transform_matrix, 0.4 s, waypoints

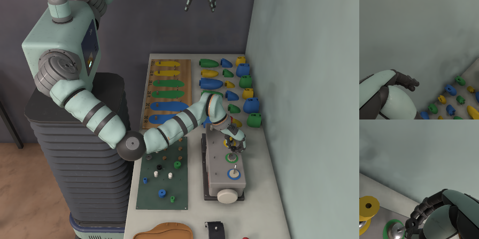R 596 -257 1017, 0 0 -100, 91 -42 0, 15, tips 13 25 104, 20 52 105, 6 52 105. L 471 143 1347, 0 0 -100, -100 0 0, 81, tips 13 10 103, 18 -89 104, 3 -90 105. Base. Camera 411 -997 1873, -1 72 -70, 100 1 0
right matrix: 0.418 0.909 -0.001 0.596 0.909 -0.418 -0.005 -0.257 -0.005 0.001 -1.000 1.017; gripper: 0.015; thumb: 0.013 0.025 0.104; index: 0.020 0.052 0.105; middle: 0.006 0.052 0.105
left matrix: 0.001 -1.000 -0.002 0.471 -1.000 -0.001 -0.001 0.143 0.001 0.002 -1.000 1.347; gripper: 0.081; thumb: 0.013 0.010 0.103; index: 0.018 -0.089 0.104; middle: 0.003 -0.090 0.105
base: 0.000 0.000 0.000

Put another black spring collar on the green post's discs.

right matrix: 0.417 0.909 -0.001 0.595 0.909 -0.417 -0.005 -0.257 -0.005 0.002 -1.000 0.985; gripper: 0.008; thumb: 0.014 0.029 0.103; index: 0.019 0.049 0.105; middle: 0.006 0.050 0.104
left matrix: 0.001 -1.000 -0.002 0.471 -1.000 -0.001 0.000 0.143 0.000 0.002 -1.000 1.347
